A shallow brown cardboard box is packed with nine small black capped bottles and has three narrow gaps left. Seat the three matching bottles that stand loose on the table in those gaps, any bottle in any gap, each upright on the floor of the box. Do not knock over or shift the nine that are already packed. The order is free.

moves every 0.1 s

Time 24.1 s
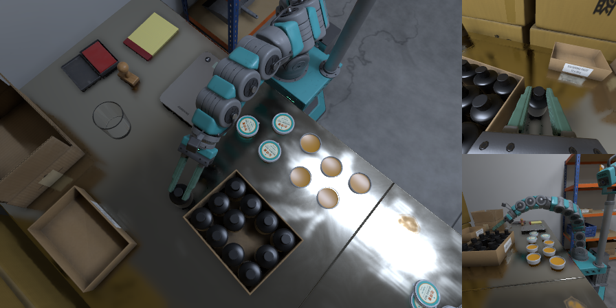C572 R467694286458555428414500550026e539661381

hold
hold
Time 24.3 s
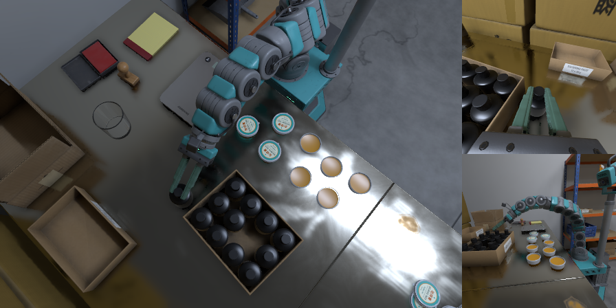C572 R467694286458555428414500550022e539661381

hold
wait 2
R500491501
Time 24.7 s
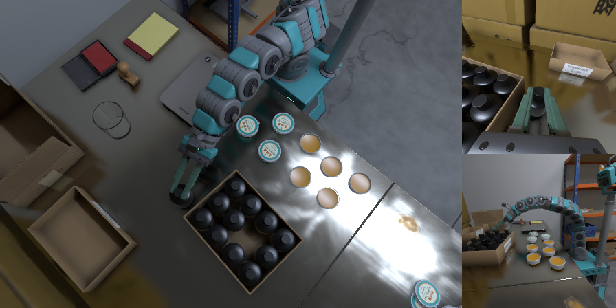C572 R467694286458555428414500550022e539661381

R500481501
R500468501
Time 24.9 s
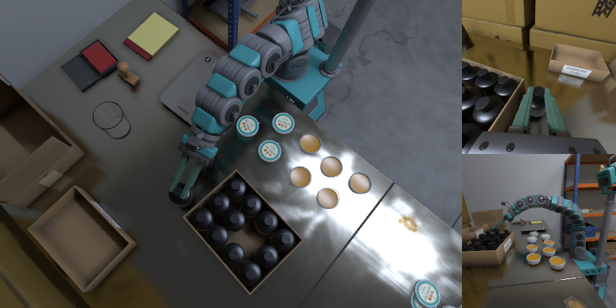C572 R467691286458555428414500551022e538660381

R501458500
R505455498
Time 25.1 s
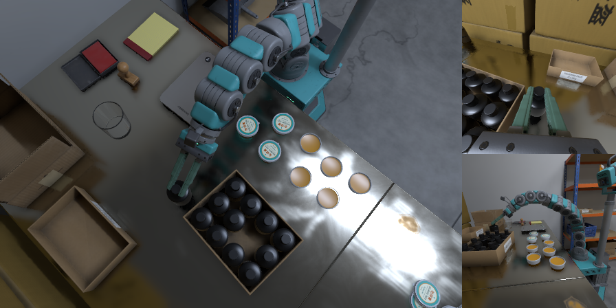C572 R468682285457555428414499551022e535658382

R510457495
R523470486499495500500e489491499
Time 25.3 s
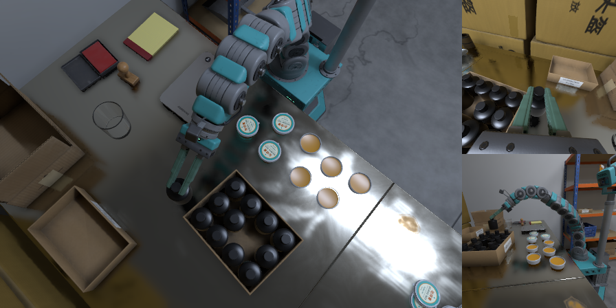C572 R470673284457555428414499551022e529656384

R538485477499491500500e502495492
R549496470500490500500e504504487
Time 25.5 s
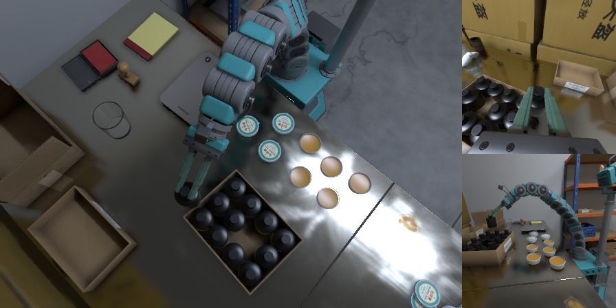C572 R477669279462555425411500545022e529655382

R549497471500490500500e503507487
R547500473499490499500
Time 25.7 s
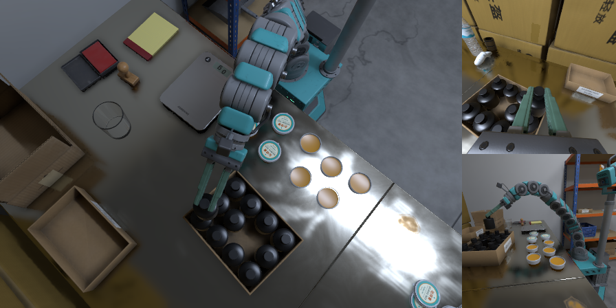C572 R488669273467555423408499539022e530656379

R547500472499491499500
R543500475500492500500
